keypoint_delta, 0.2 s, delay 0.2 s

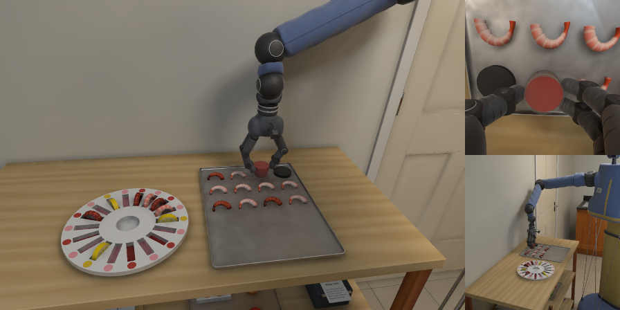R 114 521 868, -1 100 0, -99 -1 -16, 45, tips 0 -34 176, 15 34 178, -15 33 178. Base. Camera 567, 2 49 87, 100 -3 0

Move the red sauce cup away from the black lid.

R505481485485499498516499503t500509498i500492499m500494499 B500500500
